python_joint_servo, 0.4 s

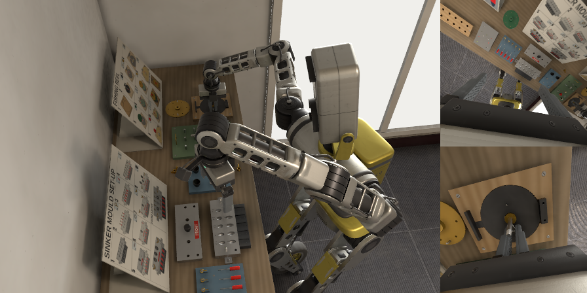R joints 83 121 -104 91 -86 69 -100, 135 -645 847, 0 0 -100, -93 36 0, 9. L joints 143 -4 -123 35 -32 116 -143, 446 40 1303, 0 0 -100, 0 -100 0, 110. Torso joints 389. Base. Camera 689 600 2166, -28 -59 -76, -89 45 -3
right.servo_j([1.447, 2.110, -1.820, 1.581, -1.502, 1.213, -1.753])
right.gripper.move(0.009)
left.servo_j([2.491, -0.074, -2.142, 0.609, -0.560, 2.018, -2.497])
left.gripper.move(0.110)
torso.move(0.389)
base.move(0.000, 0.000, 0.000)

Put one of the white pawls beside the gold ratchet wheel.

right.servo_j([1.446, 2.110, -1.821, 1.581, -1.503, 1.211, -1.752])
right.gripper.move(0.019)
